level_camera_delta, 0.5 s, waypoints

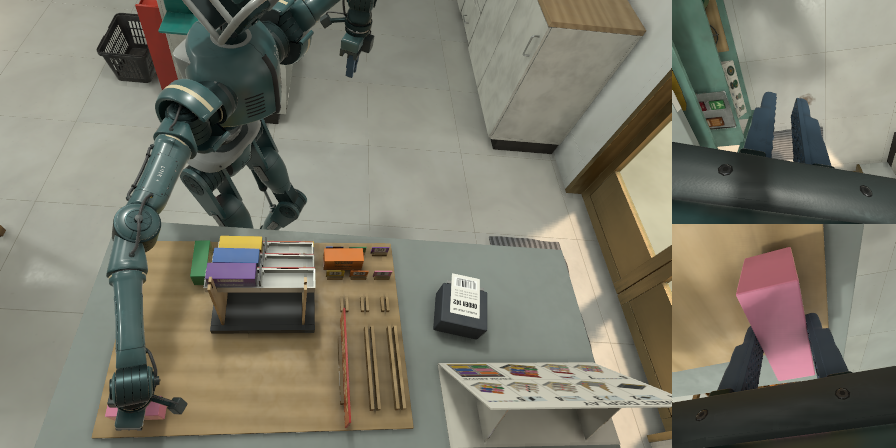R -339 1007 165, -25 97 -1, 4 0 -100, 38. L 110 765 1011, -1 100 0, 37 1 93, 16. Base. Camera 1086, 7 84 54, 100 -9 0

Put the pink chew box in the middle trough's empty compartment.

R629385577500501500462 L500500500 B500500500
